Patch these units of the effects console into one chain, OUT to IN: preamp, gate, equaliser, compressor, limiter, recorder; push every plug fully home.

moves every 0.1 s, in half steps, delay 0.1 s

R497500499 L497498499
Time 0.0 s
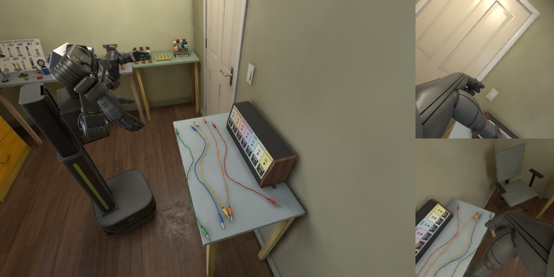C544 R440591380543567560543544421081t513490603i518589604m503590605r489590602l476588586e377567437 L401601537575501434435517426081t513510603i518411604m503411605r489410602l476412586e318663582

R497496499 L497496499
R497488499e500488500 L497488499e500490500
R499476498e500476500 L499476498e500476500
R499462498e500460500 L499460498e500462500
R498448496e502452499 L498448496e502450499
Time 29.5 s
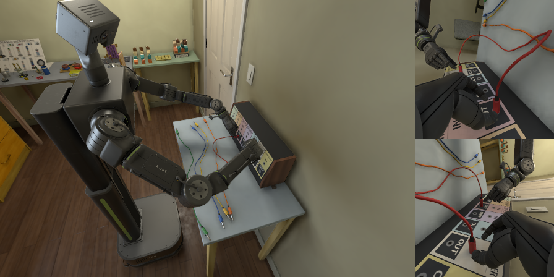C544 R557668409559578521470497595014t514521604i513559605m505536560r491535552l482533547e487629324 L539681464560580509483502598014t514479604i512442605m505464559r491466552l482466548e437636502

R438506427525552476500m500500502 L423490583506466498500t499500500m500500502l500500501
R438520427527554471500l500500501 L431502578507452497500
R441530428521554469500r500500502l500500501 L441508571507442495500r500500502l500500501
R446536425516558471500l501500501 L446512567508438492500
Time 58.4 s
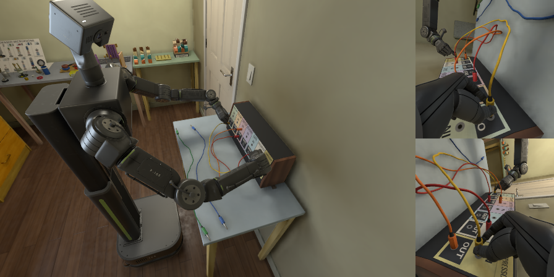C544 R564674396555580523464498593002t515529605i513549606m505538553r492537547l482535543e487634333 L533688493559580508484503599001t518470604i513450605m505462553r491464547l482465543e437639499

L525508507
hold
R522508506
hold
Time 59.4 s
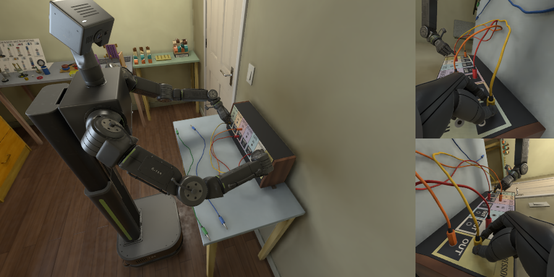C544 R566674397555580523464498593004t517528605i516550606m505538552r492537547l482535543e488634334 L535688494559580508483503599003t520471604i514449606m505462553r491464547l482465543e438639499

R495502498t499498500i499501500 L495502498t499502500i499499500
R487492495t499497499i499501499 L488494497t499503500i499498500
R482478493t498492499i498508499m500499504r500498502l500500502 L481478495t496508500i499493499m500501503r500500501l500500502
R479464492t497494499i498509498r500499503l500499503 L474462496t495507500r500502505l500501503
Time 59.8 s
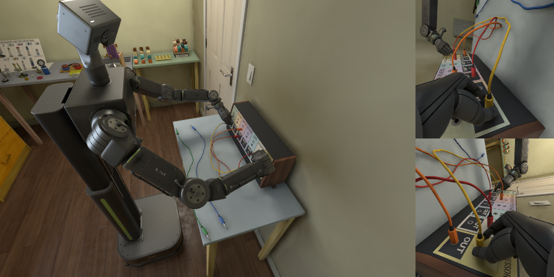C544 R566674397555580523464498593007t516525605i514552606m505538553r492537547l482535543e487634331 L535689494559580508483503598007t519474604i513447606m505462553r491464547l482465543e435640500

R471444488i499505500m500499507r500498506l500498505 L456446499t495504500i500496500m500501506r500501504l500502505
R460430478t498499500r500500504 L435438502500496500500
R439430459i500498500m500500505r500500502l500500503 L421452504502482499500t498500500r500500502l500500502e406494560
R422442440500506500500t499501500i500498500m500500502r500500502l501500501 L416472503504466498500m500499503l501500501e396494556
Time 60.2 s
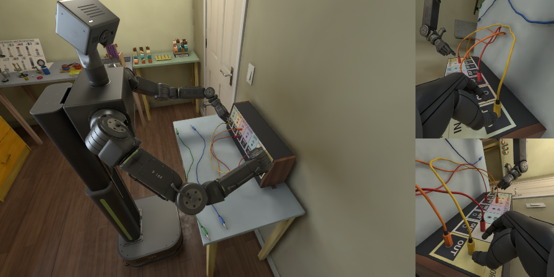C544 R562666394555580522464498593015t513520604i512559605m505536560r492535552l482533548e484632322 L528681494559580510481502598014t514479604i513441606m505464559r492465551l481467548e424640508

R419470433499520498500m500500502l501500501 L421490499506450498500m500500502r500500502l501500501e401498543
R424494435496536495500l500500501 L429500498507442497500m500500502l501501502e411506525
R430514439495548493500m500501501r500500501l500500501 L437506496507438497500r500500502l500500501e424518506
R435526445497554493500r500500501l500500501 L443510499507438495500m500500501l500500501e433534485
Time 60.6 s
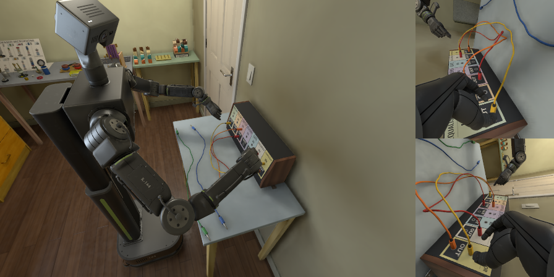C544 R549661383559579514477501597014t512521604i512558605m505536562r492534554l482533549e474629305 L515679495554579529455498589014t513479604i513442606m505464561r492465554l482467549e408640513

R436532447498556490500 L445512500508436494500
R437536451498556490500r500499501 L445514504508434494500r500501501
R441540449498556490500 L446516506510432493500
R444544450496556491500 L447518508511432495500
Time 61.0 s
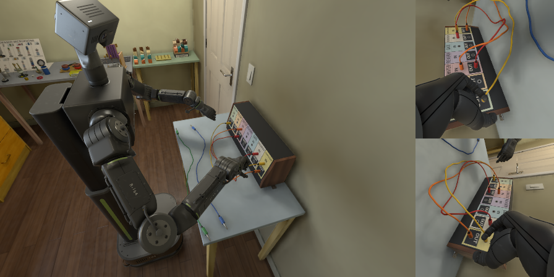C544 R540667374564576493508503600014t512521604i512558605m505537562r492534555l482533550e462630297 L506681495542576549427496568014t513479604i513442606m506464562r492466555l482467550e399649507

R448546450496558491500 L447522508511432495500
R450548450495558489500 L447522510509432496500
R452550449495560489500 L447526508509432496500
R452552449495560489500 L449526507509432496500
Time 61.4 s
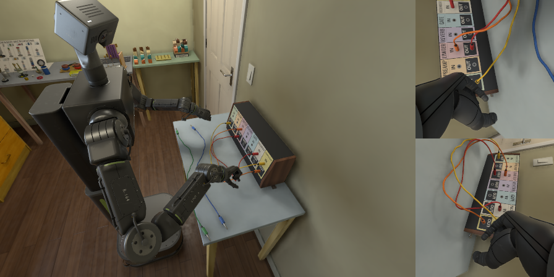C544 R531674365562573471539504592014t512521604i512558605m505537562r492534555l482533550e451638296 L497685497523572565407496537014t513479604i513442606m506464562r492466555l482467550e394659494

R453554451495560489500 L449528507510432498500
R454558450493560490500 L451530508510432498500e502544394
R455562452494560492500 L453532507510432498500e508542377
R456562454494560492500 L453534507510434498500e514536366
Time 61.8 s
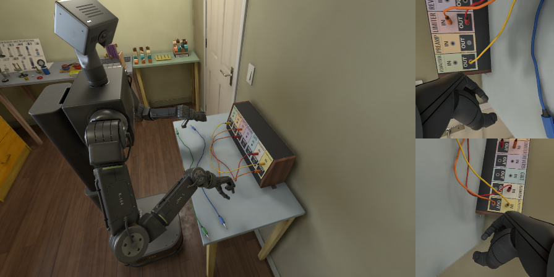C544 R524683356553569451566502575014t512521604i512558605m505537562r492534555l482533550e439649302 L489689499498569572400497500014t513479604i513442606m506464562r492466555l482467550e393666478

R461560460494554492500 L456534504511438500500e518526385
R467554464495548493500 L462532503509446501500e522514414
R473548472496536495500 L468530503507458501500e520508439
R478542479497524497500 L475528502504470500500e512504451
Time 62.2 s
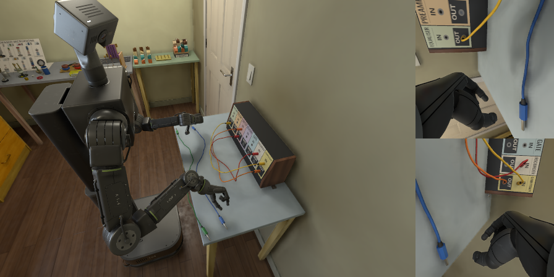C544 R518692349539566436585500552014t512521604i512558605m505537562r492534555l482533550e431656310 L481694500475565571406500467014t513479604i513442606m506464562r492466555l482467550e396670462

R483532486 L479524502503482501500e505504461
R489522490 L486520502e500502470
R493512494
L496506500
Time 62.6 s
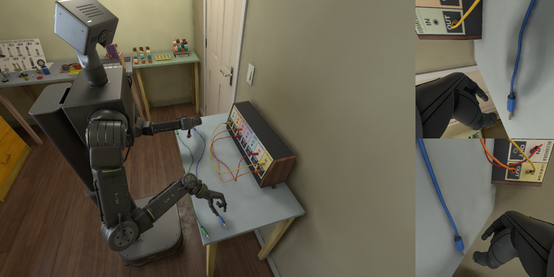C544 R515698346535565432589500546014t512521604i512558605m505537562r492534555l482533550e429658311 L478697500467564569409500458014t513479604i513442606m505464562r492466555l482467550e396670457

hold
hold
hold
R497504499500494500500 L498506501
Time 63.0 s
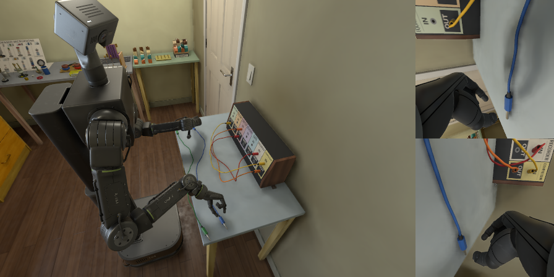C544 R515698346535565432589500546014t512521604i512558605m505537562r492534555l482533550e428658311 L478698500467564569409500457014t513479604i513442606m506464562r492466555l482467550e396670456

R498510494500488500500 L499512503
R498520490500478500500 L499524503
R497528488500470500500e503466455 L499532503499502498500
R498536490500470500500 L498538501
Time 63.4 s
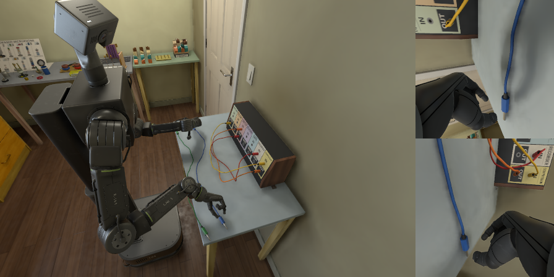C544 R515701345542564436584500554014t512521604i512558605m505537562r492534555l482533550e428655307 L478701500467564569409500458014t513479604i513442606m506464562r492466555l482467550e396670456

R497540493500474500500 L496540502
R497536497 L498534501
R497528499 L498526501
R498516501 L498516501
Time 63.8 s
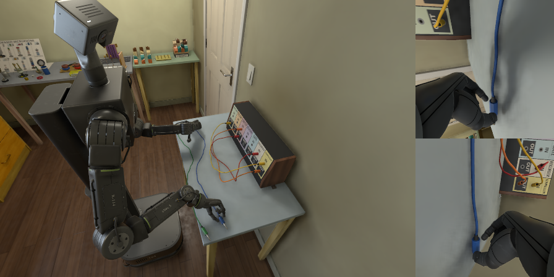C544 R515707344548564441577500563014t512521604i512558605m505537562r492534555l482533550e428652304 L478707500468564569409500458014t513479604i513442606m505464562r492466555l482467550e396670457

hold
R498502501
hold
hold
hold
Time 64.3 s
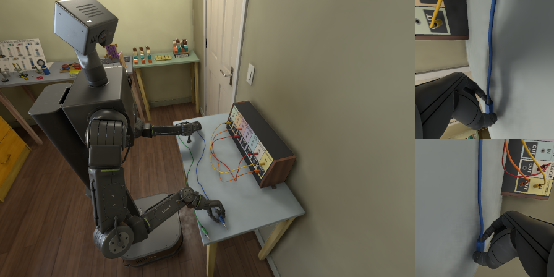C544 R516708344549565441577500563014t512521604i512558605m505537562r492534555l482533550e428653304 L478708500468565569409500458014t513479604i513442606m506464562r492466555l482467550e396670457

Rt500504500i500494500 Lt500495500i500506500
hold
Rt500504500i500494500 Li500507500
Rt500504500i501494500 Lt500496500i501507500
Ri501494500 Lt500496500i501507500
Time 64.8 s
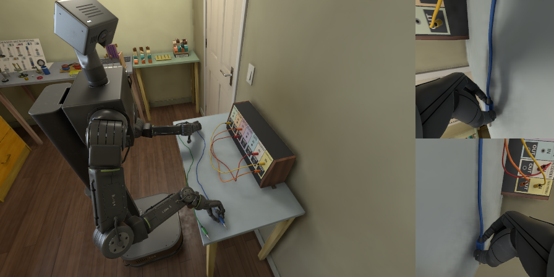C544 R516708344548565441577500563007t513525604i513552606m505537562r492534555l482533550e428653304 L478708500468565569409500458006t513475604i513448606m506464562r492466555l482467550e396670457

Rt500504500i501494500 Lt500498500i501504500
Ri501495498 Lt500496498i501507497
Rt501508497i501491496m500500498r500500498l500500499 Lt501490496i502511495m500500498r500500498l500500498
Rt501513495i502487494m500500497l501500498 Lt501486495i502514494m500500497l501500498
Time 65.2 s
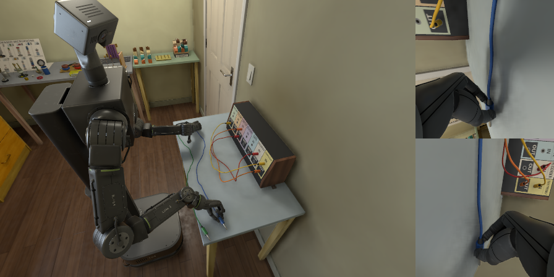C544 R516708344548565441577500563005t512526605i513549606m505537562r492534555l482533550e428653304 L478708500468565569409500458004t513474605i514452606m505463562r492466555l482467550e396670457

Rt502514495r500500497 Li502512495r500500497
R498490501i502488496m500500497l501500498 L498492501500504500500m500500497l501499498
R498476501500498500500t502514496r500500498l500500498 L498478501500508500500r500500498
R499452503500492500500m500500497r500500498l500500498 L499464498498516501500t502486496m500500497r500500498l500500498
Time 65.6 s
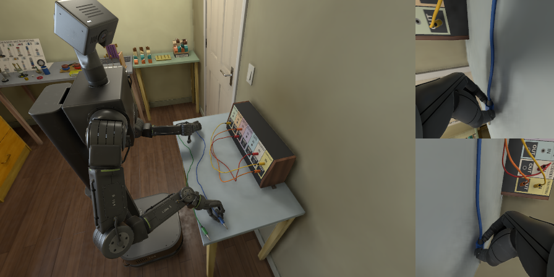C544 R516708344548565441577500563004t513527604i513548605m505537559r492533552l483533548e428652304 L478708500469565570409500459003t513474604i514452605m506463558r492466552l483467547e395670457

R499424507501482502500 L503454497496530502500
R501402517502472506500i503487495m500500497r500500498l500500498 L510448493494544502500m500500497r500500498l500500498e462494553
R505388533503462507500 L518446492493554503500e461490576
R511384550503456507500i502486495m500500498r500500498l500501498 L526444489491562504500m500500498r500500498l500499498
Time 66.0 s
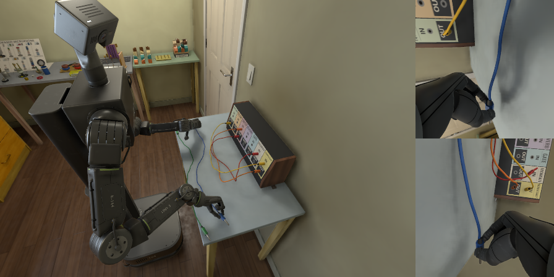C544 R516696346553566447570501571003t513527604i515548606m506537555r492533550l482533545e433643295 L480700500481566573403499475003t513473604i514452605m506463555r492467550l482467545e390669464

R518386566502452510500 L531446487491564504500
R521396580502450510500m500501498r500501498 L538448486491566504500
R526406591504450509500 L540450487490566502500t503487496m500499499r500499499l500499499
R530420600504450509500 L540452487490566502500
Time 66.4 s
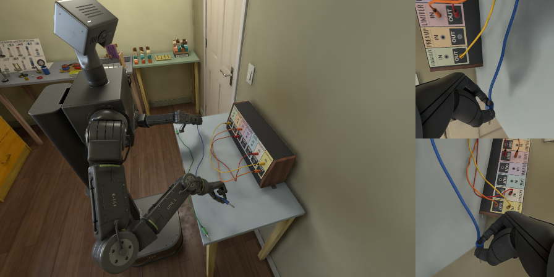C544 R519678357562569463549503587004t512527604i514548606m506538553r492534548l482534544e445633290 L486692498505569572401495511003t513473604i514452605m506463554r492467549l482466544e387666478

R533430608504450509500 L543454488490566502500
R536440615504448509500 L545456487489566505500
R538448619506448508500t503513496i502487495r499501499l500501499 L547458488489566505500r500499499
R540458622506448508500 L548458490489566505500
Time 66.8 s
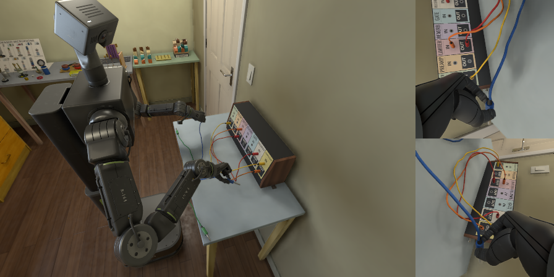C544 R525668375565573481523504597004t512527604i514548606m506538553r492534548l482534544e459632296 L494685495528573562411495546004t514473604i514452605m506462553r492466548l482465543e390658495

R539466625507448510500 L548460490488566503500
R540474629505448511500 L549460492488566503500
R542480628504450509500 L551462493488564503500
R543490630506450508500 L553462497489564505500
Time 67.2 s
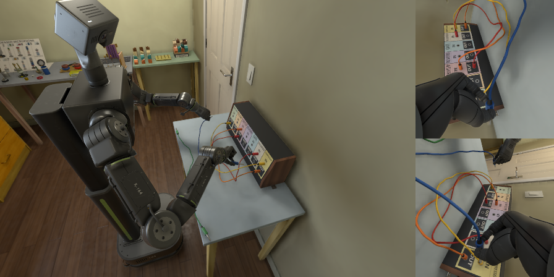C544 R531663395563577501495502600004t513527604i515548606m506538553r491535547l482535543e473634309 L503679492546577544435496576004t514473604i514452605m506462553r492465547l482465543e398646510

R542502628506450508500 L556464498489564505500
R539514620506454508500 L555464496490562502500
R533526608505462507500 L551468498490556502500
R524536581503474503500 L550472494491546499500
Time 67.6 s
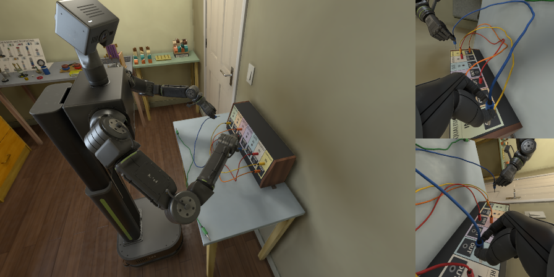C544 R538664416556580519469499595004t513527604i515548606m506538553r491535547l482535543e484635326 L512675491556580522465499594004t514473604i514452605m506462553r492465547l482465543e410639514

R514542553t504514496r500501500 L548478495493532499500
R506540528 L543484494
R502532510 L533490497
R499520503500500500500 L521496498500502500500
